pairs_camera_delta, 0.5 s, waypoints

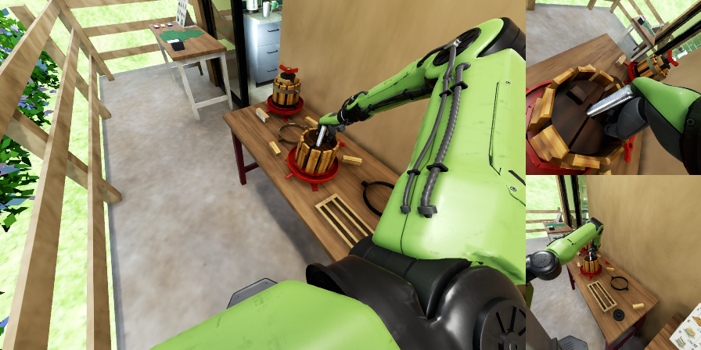R 271 -162 757, 17 55 82, -56 -63 54, 12, tips 15 32 125, 23 59 125, 6 59 126, -10 43 56. Base. Head -23 53. Camera 694, 0 -61 -80

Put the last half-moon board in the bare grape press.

position x=+0 y=+0 z=+0 grip=+15 thumb thumb_x=+0 thumb_y=-8 thumb_z=+0 index index_x=+0 index_y=+8 index_z=+0 middle middle_x=+0 middle_y=+10 middle_z=-1 ring ring_x=+0 ring_y=-1 ring_z=+3 | base forward=+0 left=+0 turn_left=+0.0 | head pan=+0.1 tilt=+0.0
